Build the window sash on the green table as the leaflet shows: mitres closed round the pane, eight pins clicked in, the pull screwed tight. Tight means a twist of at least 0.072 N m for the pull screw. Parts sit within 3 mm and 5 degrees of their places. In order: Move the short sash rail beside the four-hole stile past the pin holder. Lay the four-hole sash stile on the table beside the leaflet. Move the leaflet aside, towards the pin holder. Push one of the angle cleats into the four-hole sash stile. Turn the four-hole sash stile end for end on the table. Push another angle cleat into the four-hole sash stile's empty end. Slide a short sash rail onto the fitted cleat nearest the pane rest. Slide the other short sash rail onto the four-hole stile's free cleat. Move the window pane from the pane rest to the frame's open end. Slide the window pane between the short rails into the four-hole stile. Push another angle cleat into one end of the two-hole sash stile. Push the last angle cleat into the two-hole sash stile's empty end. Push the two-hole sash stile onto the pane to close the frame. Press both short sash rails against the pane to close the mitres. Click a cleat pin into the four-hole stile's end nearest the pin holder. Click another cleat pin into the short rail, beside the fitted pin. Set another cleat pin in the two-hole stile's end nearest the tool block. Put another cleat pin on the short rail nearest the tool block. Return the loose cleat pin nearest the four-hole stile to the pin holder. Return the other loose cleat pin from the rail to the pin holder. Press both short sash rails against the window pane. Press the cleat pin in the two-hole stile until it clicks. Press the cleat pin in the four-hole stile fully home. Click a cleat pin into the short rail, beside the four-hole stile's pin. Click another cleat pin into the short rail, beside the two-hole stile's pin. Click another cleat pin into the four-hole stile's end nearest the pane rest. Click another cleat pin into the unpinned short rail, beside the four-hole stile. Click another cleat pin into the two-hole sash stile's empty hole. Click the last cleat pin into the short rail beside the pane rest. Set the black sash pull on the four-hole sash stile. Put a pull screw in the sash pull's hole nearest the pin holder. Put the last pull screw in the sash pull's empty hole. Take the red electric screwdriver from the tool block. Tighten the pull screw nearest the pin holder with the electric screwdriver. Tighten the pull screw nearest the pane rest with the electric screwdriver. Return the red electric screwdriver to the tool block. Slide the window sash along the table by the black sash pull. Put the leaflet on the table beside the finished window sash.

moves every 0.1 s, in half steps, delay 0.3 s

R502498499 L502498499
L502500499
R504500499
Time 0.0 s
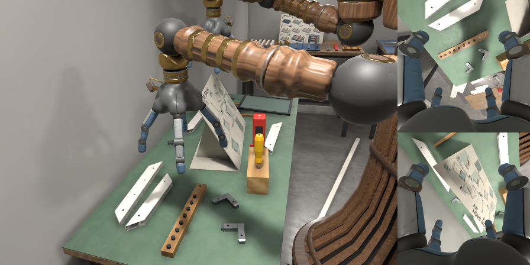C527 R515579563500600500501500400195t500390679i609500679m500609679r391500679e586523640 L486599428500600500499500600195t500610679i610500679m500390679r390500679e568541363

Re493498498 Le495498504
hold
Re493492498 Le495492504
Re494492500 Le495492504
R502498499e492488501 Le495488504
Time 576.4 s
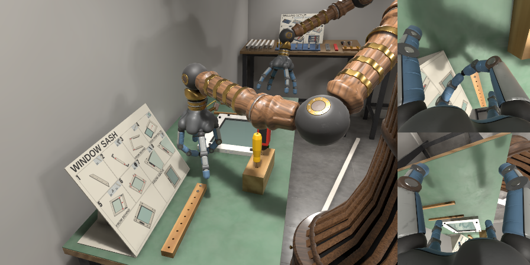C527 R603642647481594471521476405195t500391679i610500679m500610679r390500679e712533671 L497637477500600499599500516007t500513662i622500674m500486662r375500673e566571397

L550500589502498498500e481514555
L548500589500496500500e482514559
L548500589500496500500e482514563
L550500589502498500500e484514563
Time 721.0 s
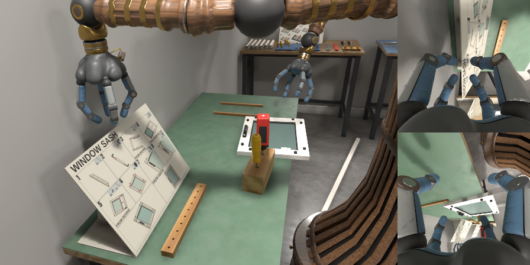C527 R613638615464585462510463408149t500416679i585500679m500584679r416500679e697500677 L434583450500600500589500545051t500535679i536500679m500465679r465500678e535517422

L504548498t500498499i497500499m500502499r503500499
L506544498t500495498i492500497m500508497r508500497
L508536498t500503502i505500502m500496502r497500502
L508520498i504500502e502508504
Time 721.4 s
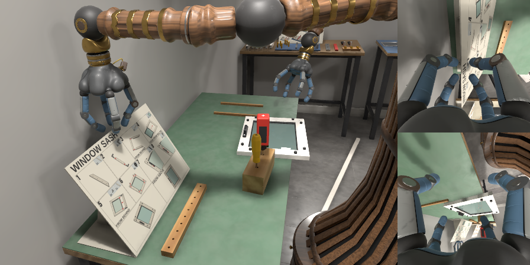C527 R613638615464585462510463408149t500416679i585500679m500584679r416500679e697500677 L434593450500600501589500546040t500530677i529500677m500471677r470500677e536521422

L504504498e501498508
Le497498514
hold
Lt500497500i497500500m500502500r502500500
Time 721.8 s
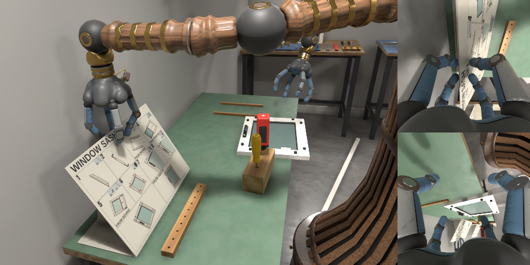C527 R613638615464585462510463408149t500416679i585500679m500584679r416500679e697500677 L435599450499600500589500546044t500532679i531500678m500469678r469500678e537526421

Lt500495500i495500500m500504500r504500500
Lt500495500
Lt500495500i495500500m500504500r504500500
Lt500495500i495500500m500504500r504500500
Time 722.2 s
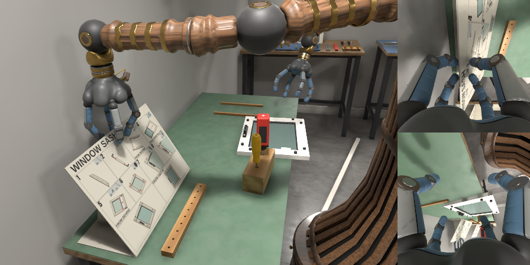C527 R613638615464585462510463408149t500416679i585500679m500584679r416500679e697500677 L435599450499600501589500545043t500531679i531500679m500469678r469500679e537525421

Lt500495500i495500500m500504500r504500500
Lt500495500i495500500m500504500r504500500
Lt500495500i495500500m500504500r504500500
Lt500495500i495500500m500504500r505500500
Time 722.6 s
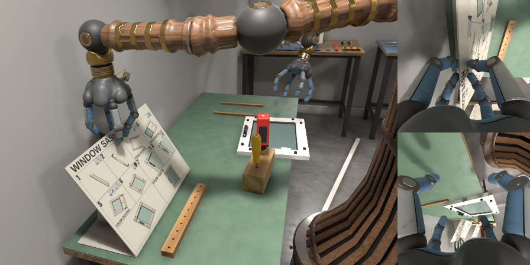C527 R613638615464585462510463408149t500416679i585500679m500584679r416500679e697500677 L435599450499600501589500546032t500524679i525500679m500473679r474500679e537525421

Lt500495500i494500500m500505500r505500500
Lt500499500i494500500m500505500r505500500
Li494500499m500505500r505500500
Li493500499m500505500r501500500
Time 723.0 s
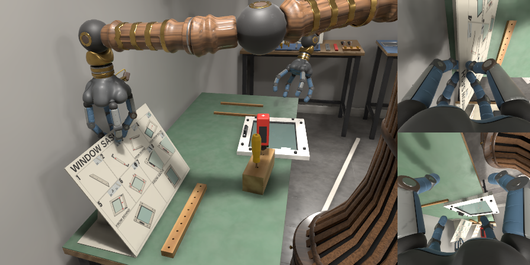C527 R613638615464585462510463408149t500416679i585500679m500584679r416500679e697500677 L435599450499600501589500545021t500519679i519500679m500478679r478500679e536525421

Li499500499m500505500
Lm500505500r500499499
Lm500506500
Lt500496498i492500497m499505497r506499497
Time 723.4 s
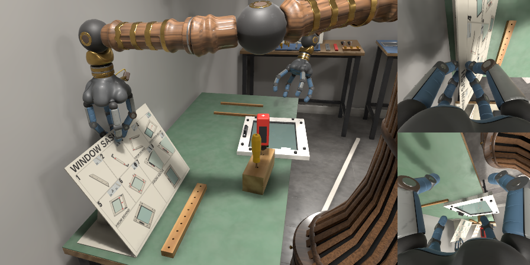C527 R613638615464585462510463408149t500416679i585500679m500584679r416500679e697500677 L435599450499600500589500546016t500518679i515500680m500483679r481501680e536525421

Lt500490495i484500492m499512492r514499493
Lt500486492i478500487m499518487r521499488
Lt500489494i481502489m499517489r518498490
Lt500493496i484503491m499515491r510496495
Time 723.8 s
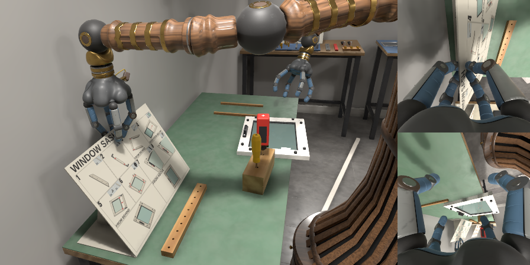C527 R613638615464585462510463408149t500416679i585500679m500584679r416500679e697500677 L435599450499600500589500546011t500517679i514500679m501487679r481501679e536525421

Lt500492495i482504489m499517489r509495495
L506496498t500490495i480504488m499519488r511494494
L522488493498500498500t500489493i478504486m499521486r513494492
L539478486498500492500t500493497i484504491m499515491r507493497
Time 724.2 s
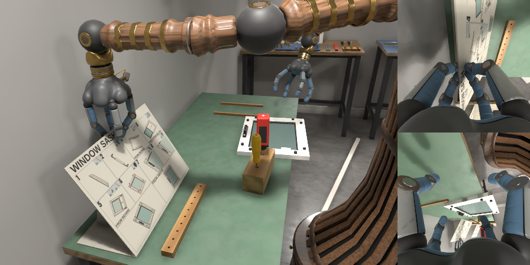C527 R613638615464585462510463408149t500416679i585500679m500584679r416500679e697500677 L435599450500600500589500545009t500515677i513498679m501486679r487504676e536525422

L551474481497502488500t500493496i484504490m500516490r508493496
L557472478495500486500t500492495i483504489m500517489r510493494e510488471
L559476478495500486500t500490494i481504488m501519488r512493493e508486471
L559474480497500484500r513493492
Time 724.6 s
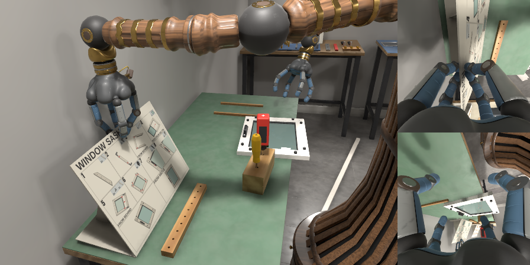C527 R613638615464585462510463408149t500416679i585500679m500584679r416500679e697500677 L441596448504600499589497545007t500514677i511499678m500487678r487503677e537525418

L549464483497500486500m502518488r512494493
L535448490497500490500
L524434500
L521432517500500496500e496466506
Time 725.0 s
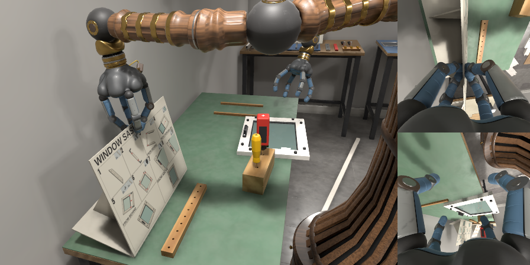C527 R613638614464585462510463408149t500416679i585500679m500584679r416500679e697500677 L453591444514599495589489545005t500514677i510500677m499489677r488502676e540523409

L533454542500498498500e496458502
L548480567e500472498
L557494577500498498500t501489494m503517489r511493494e500476500
L557498579502498498500e496482506
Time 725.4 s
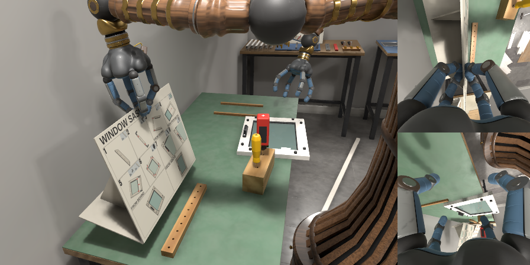C527 R613638614464585462510463408149t500416679i585500679m500584679r416500679e697500677 L459578446517598494588487545005t500514677i510500677m500489677r488502676e541517406

L557498579502498498500e495496510
L557498581502498498500e493506516
L557498581502498498500e491510521
L557498581e490512525
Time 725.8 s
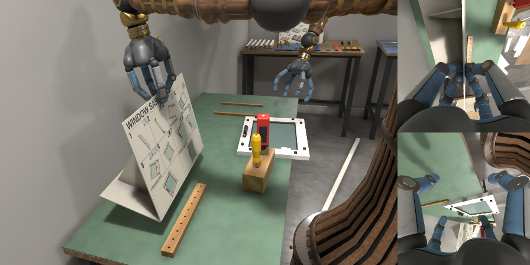C527 R613638615464585462510463408149t500416679i585500679m500584679r416500679e697500678 L470577463517598493588488547005t500514677i510500677m500489677r488502677e542511404

L557498579502498500500e490510525
L557498579502496500500t501489493i482504489m504518489r511492493e488504529
L557498579
L557498579
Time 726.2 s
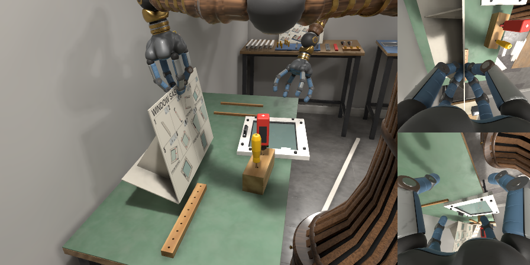C527 R613638615464585462510463408149t500416679i585500679m500584679r416500679e697500677 L483577481518598494587487548005t500514677i510500677m500489677r488502677e541512407

L557498579502498498500
L557500577e485504545
L557498577e485498547
Re494502502 L557498577500498500500t501490493m500517489e483504549
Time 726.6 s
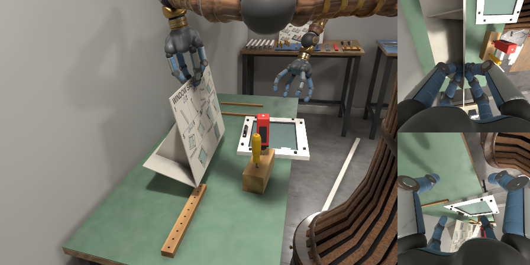C527 R613638615464585462510463408149t500416679i585500679m500584679r416500679e697500677 L495578499518598494586487549005t500513677i510500677m500489677r488501676e538514413

L557498577e487510553
L557498577502498500500e487506555
L557500575e488502559
L553498573502498498500e490502559
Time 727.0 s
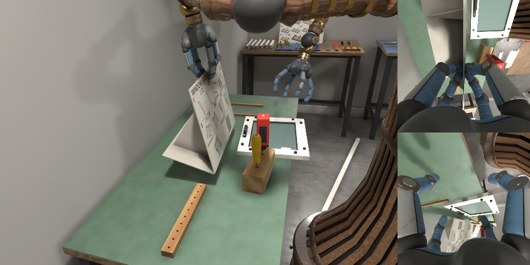C527 R613638615464585462510463408149t500416679i585500679m500584679r416500679e697500677 L507578517518598494585487551005t500513677i510500677m500489677r488501676e535514423

L544496559t501490494m501518488r510492494
L533498542
L517498519
L506496502
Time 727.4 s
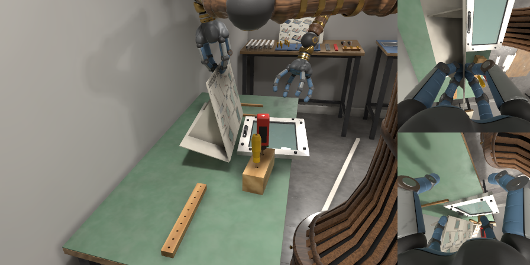C527 R613638615464585462510463408149t500416679i585500679m500584679r416500679e697500677 L519578534519598495584487552005t500514677i510500677m500489677r488501676e533515435

hold
Lt501490494m501519487
hold
hold
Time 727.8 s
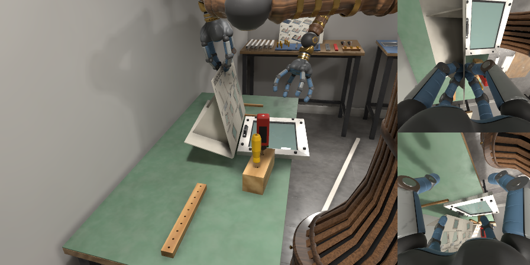C527 R613638615464585462510463408149t500416679i585500679m500584679r416500679e697500677 L522578538519598495584486552005t500514677i510500677m500489677r488501676e532515440

hold
Lt501490494i483504489m502520486r509492495
L500496496
hold
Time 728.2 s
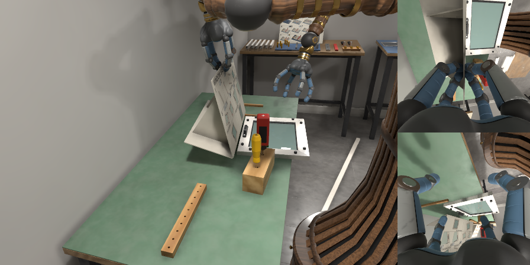C527 R613638615464585462510463408149t500416679i585500679m500584679r416500679e697500677 L522578538519598495584486552005t500514677i510500677m500489677r488501676e532515440

hold
Lt501490494
Lt501490494r508492495
L500500498t501490494m502521486
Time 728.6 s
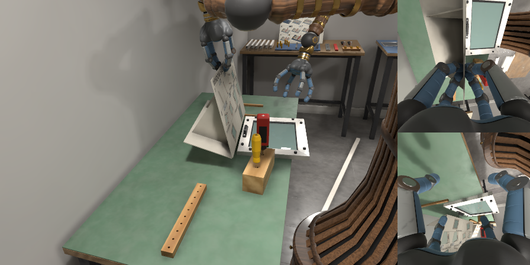C527 R613638615464585462510463408149t500416679i585500679m500584679r416500679e697500677 L522578538519598495584486552005t500514677i510500677m500489677r488501677e532515440

L492514501t501490494i483505490m502521485
L484528501t501490494
L486536501t501490494m503521485
L492536501t501490494r508492496
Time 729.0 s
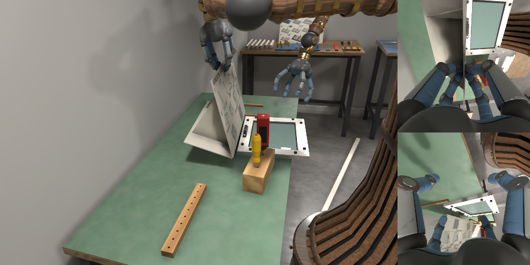C527 R613638615464585462510463408149t500416679i585500679m500584679r416500679e697500677 L521579539519598495584486552005t500514677i510500677m500489677r488501676e532516440

L500534498500500502500t501490494e501516508
L500532498t501490494e501512508
L490528501t501490494e501512510
L474524504t501490494m502522485e499512520
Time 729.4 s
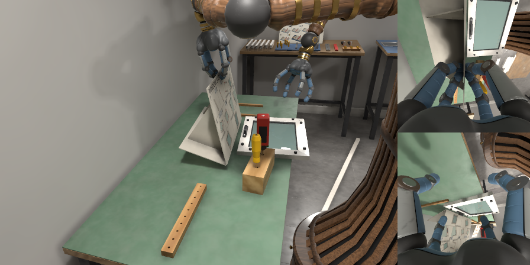C527 R613638615464585462510463408149t500416679i585500679m500584679r416500679e697500677 L518587539519598495584486552005t500514677i510500678m500490677r488501677e532520441

L462518506t501490494m502522484e500510524
L458518509t502490494r507492496e500510528
L458520507t502490494e500508528
L462520506t502490494e500508530
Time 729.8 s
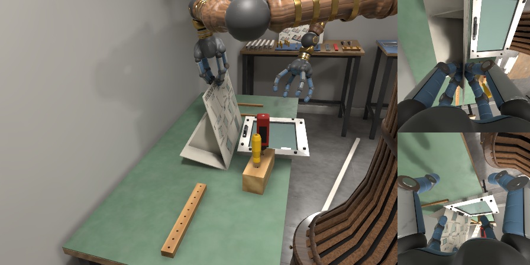C527 R613638615464585462510463408149t500416679i585500679m500584679r416500679e697500677 L514593540519598495584486552005t500514677i511500678m501490676r488501677e532523443

L468520504t502490494e500506528
L476518504t502490494
L480516501t502490494
L484514499t502490495
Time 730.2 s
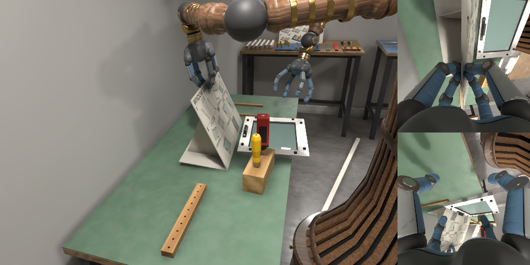C527 R613638615464585462510463408149t500416679i585500679m500584679r416500679e697500677 L505597543519598495584486552005t500514677i511500678m501490677r488502677e532524449

L492510499t502490495
Lt502490495
Lt502490494
Lt502491494m500523483
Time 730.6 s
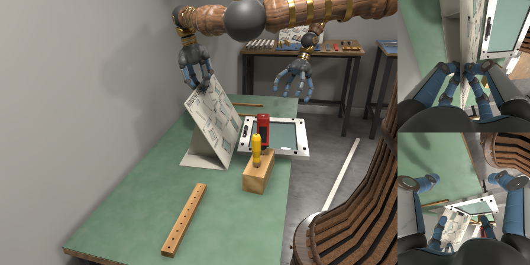C527 R613638615464585462510463408149t500416679i585500679m500584679r416500679e697500677 L500599544519598495584486552005t500514677i512500678m502489677r487502677e532525453

Lt502491494
Lt502491494
L504506496t502493496i486504492m500518488r506496497
Lt501497499i495501497m500506496r502498499
Lt500501500i501500500m500499500r499500500
Lt500501500i501500500m500499500
Lt500502500i501500500m500499500r498500500
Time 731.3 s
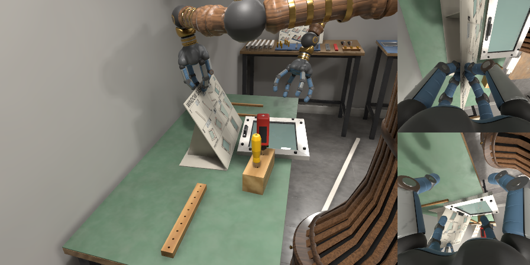C527 R613638615464585462510463408149t500416679i585500679m500584679r416500679e697500677 L500600544519598495584486552005t500514677i512500678m502489677r487503677e532525453

Lt500503500i502500499m500498499r497500500
Lt500507501i507500500m500493500r493499501
L502500496t500515501i514500500m499487501r486498501
Lt500522501i519500501m499482502r482498502
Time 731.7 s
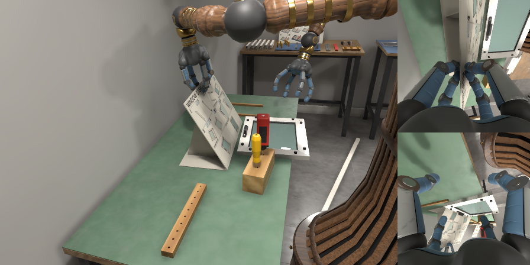C527 R613638615464585462510463408149t500416679i585500679m500584679r416500679e697500677 L500600544519598495584487552009t500516677i514500679m502487677r486503677e532525453

Lt500515501i517500501m499483502r484499502
Lt500506501i511500500m499488501r490499501
hold
Li502500500
